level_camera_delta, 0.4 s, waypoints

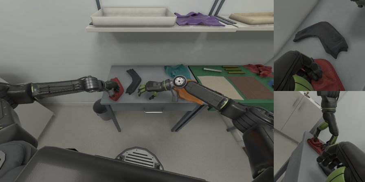R 54 475 354, -36 93 7, -91 -37 16, 62, tips 15 8 124, 21 85 126, 4 85 125, -13 86 121, -28 88 109. L -152 508 404, 3 100 6, -48 7 -87, 31, tips 15 -24 124, 21 -70 126, 4 -70 125, -13 -71 122, -28 -72 109. Base. Head 10 50. Camera 1306, 0 77 64, 100 0 0

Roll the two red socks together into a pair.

R500500500500500501501t500500500i500500500m500500500r500500500l500500500 L499497499518500490498t501499500i500501500m500501500r500501500l501500500 B501500500
